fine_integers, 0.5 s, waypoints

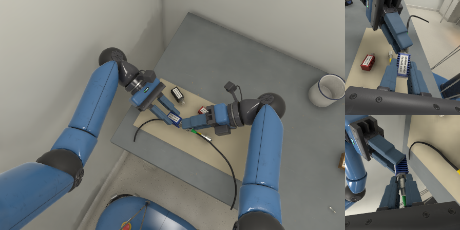R 483 65 114, -49 75 -45, 25 -37 -90, 17. L 484 120 103, -16 -89 -42, -99 17 0, 24. Base. Camera 268 3 871, 27 14 -95, 48 -88 0
48260,6527,11421,-19665,-5864,3599,1711,48432,11978,10313,13661,-16268,8698,2422,0,0,0

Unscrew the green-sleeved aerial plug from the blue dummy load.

47843,6727,11791,-21249,-13095,-1768,11,48380,12007,10369,13635,-16283,8692,0,9,-15,-3
